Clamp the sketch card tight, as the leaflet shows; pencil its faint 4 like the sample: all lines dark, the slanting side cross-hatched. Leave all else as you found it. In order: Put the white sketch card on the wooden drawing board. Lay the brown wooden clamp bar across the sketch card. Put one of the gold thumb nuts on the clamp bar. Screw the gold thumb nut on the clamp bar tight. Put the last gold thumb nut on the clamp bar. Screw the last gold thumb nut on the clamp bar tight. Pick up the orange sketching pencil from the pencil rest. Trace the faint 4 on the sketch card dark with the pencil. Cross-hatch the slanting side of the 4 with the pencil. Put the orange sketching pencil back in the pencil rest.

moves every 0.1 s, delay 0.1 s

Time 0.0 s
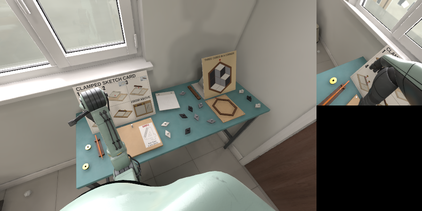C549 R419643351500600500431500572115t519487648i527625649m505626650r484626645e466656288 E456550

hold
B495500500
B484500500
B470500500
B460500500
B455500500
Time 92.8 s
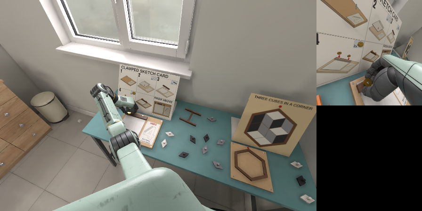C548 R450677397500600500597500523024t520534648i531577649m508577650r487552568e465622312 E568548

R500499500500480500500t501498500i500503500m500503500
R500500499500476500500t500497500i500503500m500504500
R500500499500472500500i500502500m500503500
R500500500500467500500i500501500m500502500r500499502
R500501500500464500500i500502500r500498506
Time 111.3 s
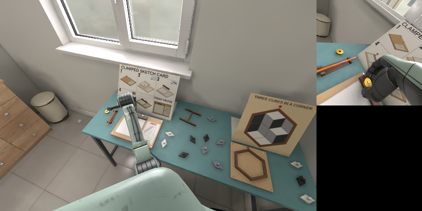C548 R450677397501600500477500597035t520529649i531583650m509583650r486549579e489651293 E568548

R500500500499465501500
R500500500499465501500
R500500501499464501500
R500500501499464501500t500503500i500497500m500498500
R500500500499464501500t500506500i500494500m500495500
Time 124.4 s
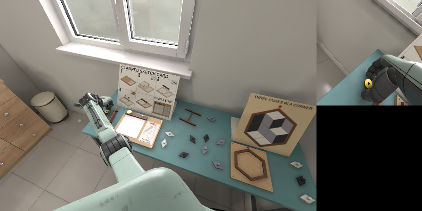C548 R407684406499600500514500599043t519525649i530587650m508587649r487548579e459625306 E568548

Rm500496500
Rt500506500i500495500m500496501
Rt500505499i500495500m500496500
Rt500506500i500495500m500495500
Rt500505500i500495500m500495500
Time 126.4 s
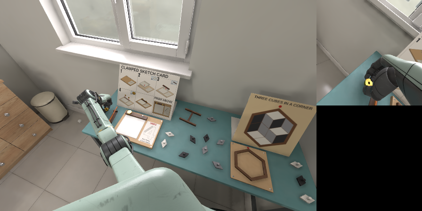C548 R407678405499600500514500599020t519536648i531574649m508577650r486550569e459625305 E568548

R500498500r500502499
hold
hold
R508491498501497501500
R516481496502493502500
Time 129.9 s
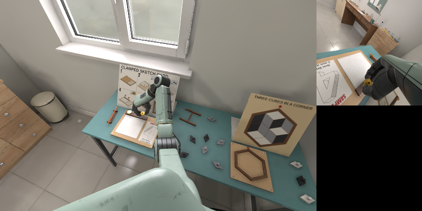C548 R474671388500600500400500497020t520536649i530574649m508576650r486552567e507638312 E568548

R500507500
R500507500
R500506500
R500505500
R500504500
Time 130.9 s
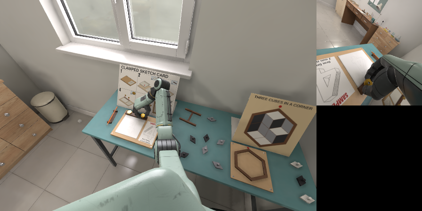C548 R474676388500600500400500500020t520536649i530574649m508576650r486552567e507639311 E568548

R500499499500539500500t501500500i499500500m500499500
R499499499500539500500t501500500i499500500m500499500
R499500500501540500500i500499500
R499500500501540500500
R499500500500539500500
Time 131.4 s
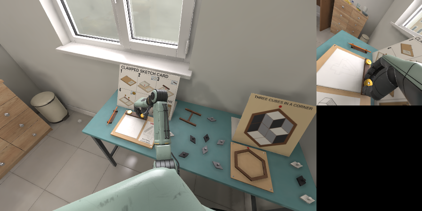C548 R473676388500600500427500569023t520535649i530575650m509579651r486552567e506653294 E568548

R499500500500538499500m499497499
R500500500500537499500t500502500m499496499
R500500500500537499500m499495498
R500501500500538499500m500495498
R500501500500538499500
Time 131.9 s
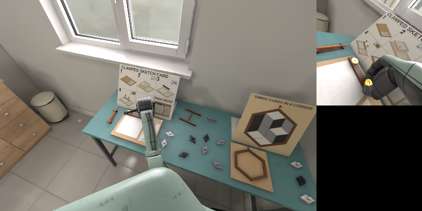C548 R473676388499600500492500600022t520536649i530575650m508579651r486552567e499658285 E568548

R500500500500538499500t500502499i499499500m500494498
R500500500500539499500
R500501501499540498500t500502499m500494498
R500501500499539498500t500501499
R500500500499539499500t500498500i500504500m500499498
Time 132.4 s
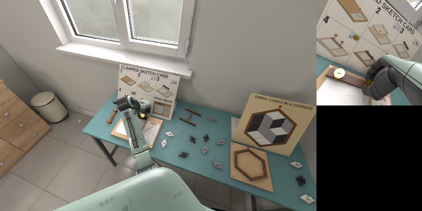C548 R473676389499600500562500579022t521535649i530574650m509577650r486552567e489654288 E568548

R500500500499538499500t499494500i500508500m499503498r500498504
R500500499499515499500t499494499i501509499m499504498r500499506
R501499497499482499500i501505500m499504499r500499506
R503500497499463500500t499499500m500503501r500499506
R502500498500458500500r500498505
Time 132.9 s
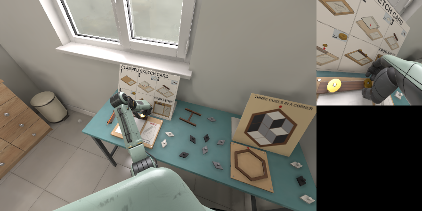C548 R474676389500600500575500566035t520529648i531583649m508582648r486550574e485649293 E568548

R501500499500459500500m501501502r500498505
R500500500500460500500
R500500501500460501500t500501500
R500500500500461501500
R500500500500462501500
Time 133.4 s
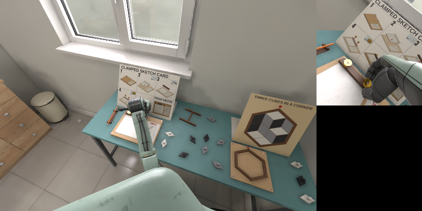C548 R474676389501600500507500600035t519529649i531583650m509583650r487548579e496657285 E568548

R500500500500462501500
R500500500500462501500
R501500500500462501500
R501500500500462501500
R500499501499461501500
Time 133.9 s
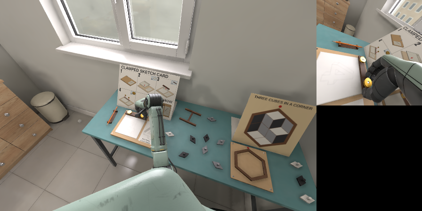C548 R474676389501600500439500580034t519530649i531583650m509583650r487548579e503656289 E568548

R500500501499460501500t500501500m500498500
R501499501499459501500t500504500i500496500m500494500
R501499500499459501500t500504500
R500499500500459501500t500504500i500496500m500495500
R500499500500462501500t500504500i500496500m500499499
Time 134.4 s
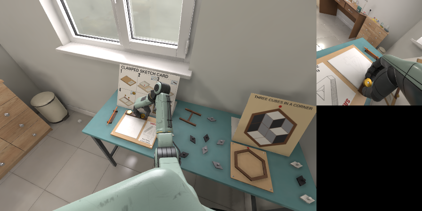C548 R474676389500600500401500515027t520533649i531580650m509578650r487548579e507645305 E568548

R500499500499488500500t500504499i500498500m499497499
R500499500499520500500t501516495i499494498m499491496r500501497
R500499499500537500500t502527490i498489496m499486494r500500496
R500499499500541500500
R499499500500541500500t503525491i499489496m499485494r500500497
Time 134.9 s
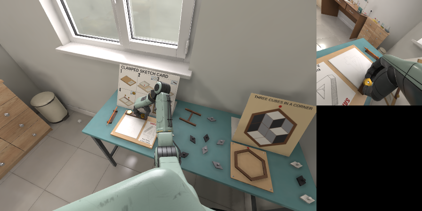C548 R474676389500600500404500529020t519537648i530576649m508576649r487549576e507644305 E568548

R499499500501541500500t503524492i499489497r500500497
R500499500501540500500m500486495r500500497
R499499500501539500500t503523493i498491498m500488496r500501497
R499499500500538500500t503519494i498492498m500490496r500501497
R500499500500538500500t503516495i498494498m500491497r500501497
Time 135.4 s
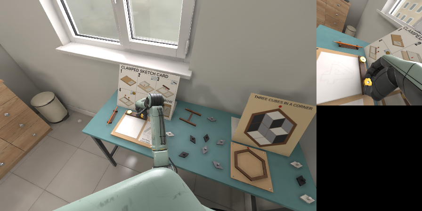C548 R474676389500600500450500587019t519537648i531575649m507575649r487549572e504656289 E568548

R500499500501538499500t502512497i499496499m500493498r500501497
R499499500501538499500t501510498i499497499m500494498
R499499500500538499500t501509498r500501498
R500500500500539499500r500502499
R500500500500540499500t501507498i499497499m501495498
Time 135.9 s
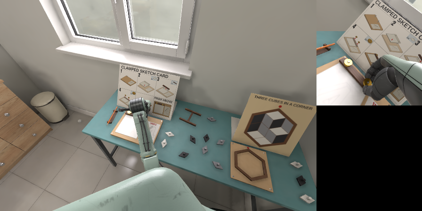C548 R474676389499600500520500598020t520536648i531576649m507575650r486551568e496658284 E568548

R500499500500541499500
R500500500500541499500t500506498i499498499m500497498
R500500500500541499500t500503500i500499500m499499500
R500499500500537499500t500501500i500501500m499500500
R500499500499509500500t500501500m500501500
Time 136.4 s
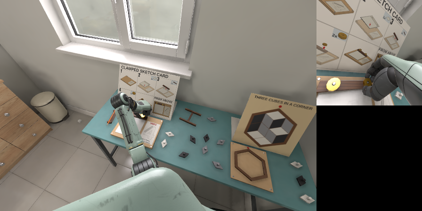C548 R474676389500600501583500555022t520535649i531577649m508576650r486552567e485650293 E568548

R500500500499477500500t501500500i500501500m500501500
R501499500500461500500t501499500i500501500m500502500
R501500500501458500500t500498500i500503500m500503500
R500500500501459500500t499496499i500505500m500506500r500498503
R500500500500459500500i500504500r500497507
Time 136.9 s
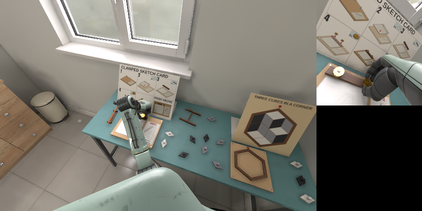C548 R474676389500600500548500588027t521533649i531579649m507579650r486552568e490654288 E568548

R501499500500460501500t499497500m501503500r500497508
R501499500501462502500r500499507
R500500500501462501500r500499505
R500500500500462501500
R500499501500462501500r500500502
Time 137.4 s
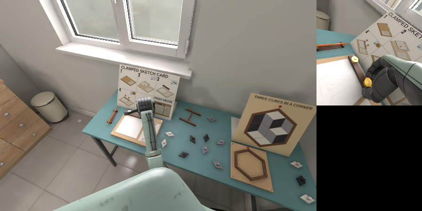C548 R474676389501600500476501597035t520529649i531582649m508583650r487548578e499658285 E568548

R500499501500462501500
R500499500500462501500
R501499500500461501500
R501499501500460501500t500502500m500498500
R500499501500459502500t500505500i500497501m500495500
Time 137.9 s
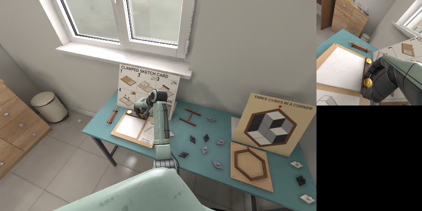C548 R474676389501600500417501556034t520529649i531583649m508583650r487549579e506652295 E568548

R500499500499459501500
R500498500499459501500t500504500i500496500m500495500
R500498501500463501500t499500500i500499500m500499500
R500498500500478501500t500507498i499496498m500497498r500500499
R500499500500492500500t501519494i499491497m499492496r500500496
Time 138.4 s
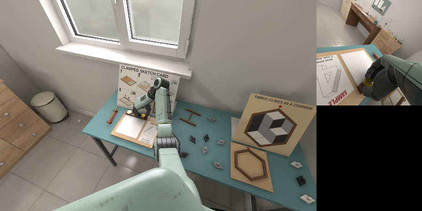C548 R474676389500600501401500487026t520533649i531579650m508577650r487549579e507637312 E568548

Rt503530489i498486495m499487494
Ri498487496m499487495r500500496
R499499499499504500500t503529490i498486496m499487495r500500497
R499499499500518500500t504528490r500500497
R500499499500532500500t504527490i499487496r500501497
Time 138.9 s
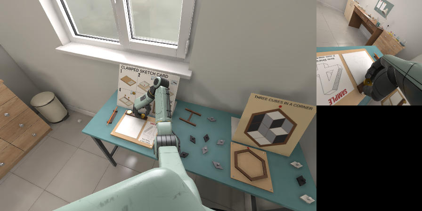C548 R474676389500600500401500489020t519537648i530576649m507575648r487549574e507635314 E568548

R500499500500539500500t503525491i499488496m500490496r500501497
R500499500500541500500t503522493i499489497m501491497r500501497
R499499499501541500500t502520494i498490497m501492497r500501497
R499499499501540500500t502518495i498492498m500493497
R500500500501539500500t502516495i498493498r500501498
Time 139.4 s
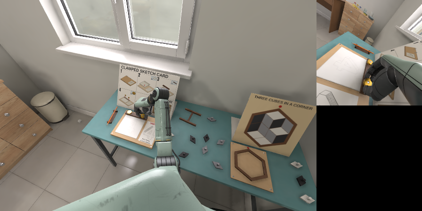C548 R474676389500600500420500560020t519536648i531576649m508576649r487550569e507651297 E568548

R500500500500538499500t502515496m499494498r500501499
R500499500500537499500t502514496i499493498
R500500500501537499500t502516496i499492498
R500500500501538499500t502516495m500493497
R500500500500538500500t501518495i499491498m500492498
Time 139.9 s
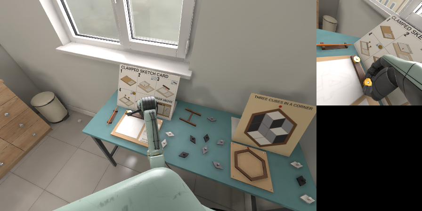C548 R474676389500600500480500598020t520536648i530577649m507575649r486551568e501658285 E568548

R500500500500538500500t501517495
R500500500500538499500
R500500500500539499500t501515496i499492498m500494498
R500500500499540499500t501513497i499493498m500495498
R501500500499541499500t500509498i499496499m500497499
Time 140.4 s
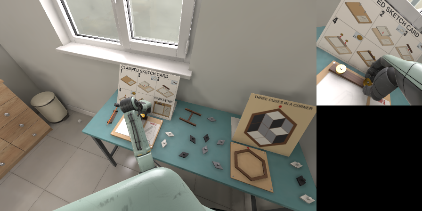C548 R474676389499600501552500585020t520536648i531576650m508575650r486551568e492656286 E568548

R501500500499541499500t500503500i500499500m500499500
R500500500500533499500t500501500i500501500m500501500
R501500500500502500500t500500499i500501500
R501500500499472500500i500502500m500501500
R501500499500460500500t500500499m500501500
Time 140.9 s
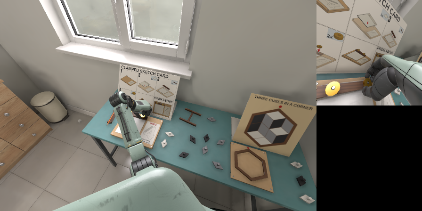C548 R474676388500600500581500559024t520533649i531577650m508576650r486551568e484648294 E568548

R500500500501458500500t500498500i500504500m500504500
R500500500501458500500t500495500i500504500m500506500r500499504
R500499500500459501500r500499506
R500499500500461501500t500498500m500503500r500499506
R500499500501461501500r500499506
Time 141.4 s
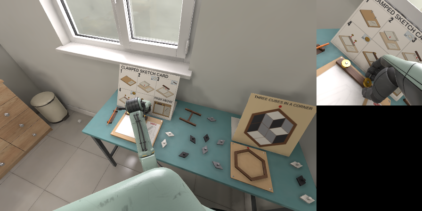C548 R474676389501600499517501599034t520529648i531582650m508582650r487550572e494657285 E568548

R500500500501461501500r500499506
R500499500501462501500r500499505
R500498500500462501500
R501499501500461502500
R500499501500461502500
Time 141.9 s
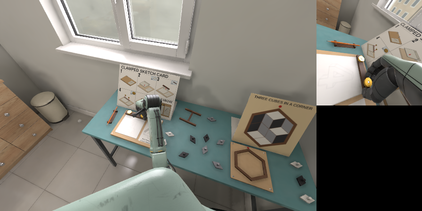C548 R474677388501600499447501585034t520530648i531582650m508582650r487549580e502657288 E568548

R500499500500461501500
R500498501501460501500t500501501i500497500m500497500
R500498501501459501500t500504501i500495500m500495500
R500498501500458501500t500504500i500495500m500495500
R500498501500459501500t500506500i500496500m500496500
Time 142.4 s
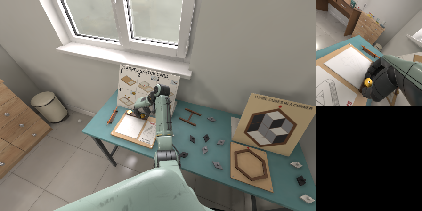C548 R474677389501600500403501524028t520532649i531579650m508579650r487549580e507647302 E568548

R500498501500470501500t500508498i499496499m500497499r500500499
R500498500500501501500t501517495i499491497m500492497r500500496
R500499499500528501500
R500499499500539500500t501513496i499493498r500500496
R500499500500541500500t502516496i498492498m500492497r500500497
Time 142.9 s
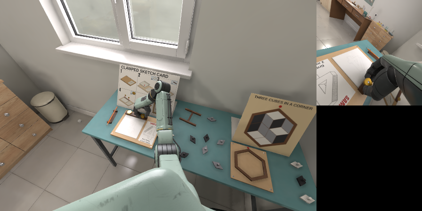C548 R474677389500600500402500520020t519537648i531576649m508576649r487549576e507642307 E568548

R500499500500541500500i498491498m500491497r500500497
R500499500501540500500r500501497
R500499499501539500500t502514496i498492498m499493497r500501497
R500499499501538500500t501509497i499495498m500496498r500501497
R500499500500537499500t501506499i499496499m500497499r500501497
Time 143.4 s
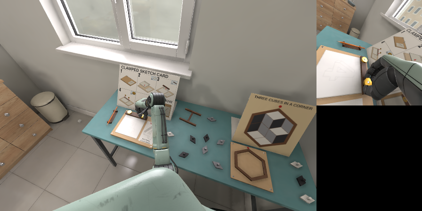C548 R474677389499600500443500582020t520537648i531576650m508576650r487550571e505655290 E568548

R500499500500537499500t501505499i499497499m500498499r500501497
R500499500501537499500t501507499i499495499m500496499r500501498
R500499500501537499500t500507498
R500499500500538500500m500497499
R500500500500539500500t500505498i499497499m500498499
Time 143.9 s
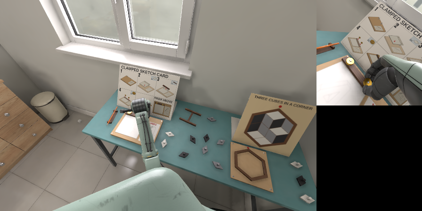C548 R474676389500600500512500599021t520536649i531577650m508576650r487551568e497658284 E568548

R501500500500540499500t500504499r500500501
R501499500500540499500t500505499
R501500500499541499500t500504499i500498499
R500500500499541499500t500501500i500499500m499500500r500500499
R500499499500528499500t500501500i500501500m500501500r500500499
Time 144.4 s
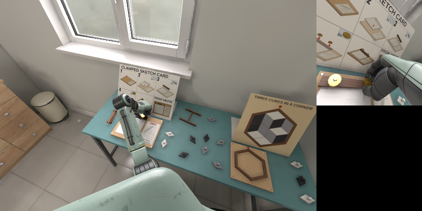C548 R474677389499600500578501562022t520535649i531576650m508575649r487551569e487652291 E568548

R501499499500495499500t500500499m500502500
R501500500500469500500t501500500i500501500
R501500500500459500500t500499500i500501500m500502500
R501500500500458500500t500496500i500504500m500504500
R500500500500459501500t499496499i500504500m500504500
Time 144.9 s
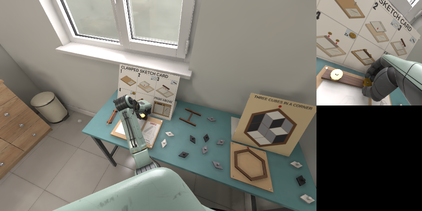C548 R474676389501600500556500583026t520533649i531578650m508578649r487551568e488653289 E568548

R500500500500459501500
R500499499501460501500t500499500i500502500m500502500r500498505
R500499499501461501500r500497508
R500500500501462501500r500497508
R500499501500462501500r500499506
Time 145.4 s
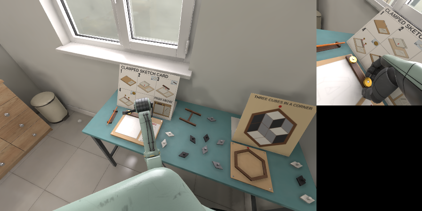C548 R474677388501600499485501599034t520529648i531583650m508582649r487549574e498658284 E568548

R500499501500461501500r500500504
R500499500500461502500
R500499500500461502500
R500499500500461501500r500500501
R500499501500460501500t500503500i500496500m500497500
